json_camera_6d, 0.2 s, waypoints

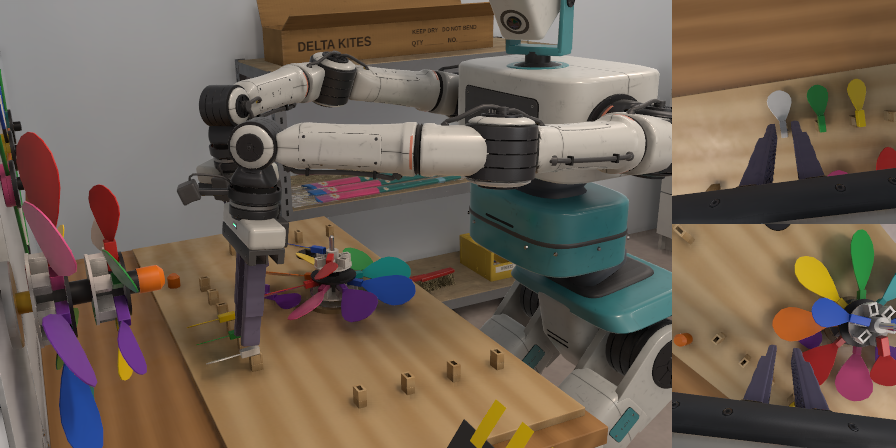R -135 59 1212, 12 91 39, 85 11 -52, 22. L -121 146 1011, -8 96 28, -39 -29 88, 22. Base. Camera 533, -4 -94 -33
{"right": {"position": [-0.135, 0.059, 1.212], "rotation": [0.519, -0.396, 0.758, 0.846, 0.112, -0.521], "gripper": 0.022}, "left": {"position": [-0.121, 0.146, 1.011], "rotation": [-0.918, 0.034, -0.396, -0.389, -0.285, 0.876], "gripper": 0.022}, "base": [0.000, 0.000, 0.000]}

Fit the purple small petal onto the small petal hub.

{"right": {"position": [-0.136, 0.071, 1.216], "rotation": [0.542, -0.386, 0.747, 0.833, 0.125, -0.539], "gripper": 0.022}, "left": {"position": [-0.120, 0.146, 1.010], "rotation": [-0.914, 0.042, -0.403, -0.398, -0.285, 0.872], "gripper": 0.022}, "base": [0.000, 0.000, 0.000]}
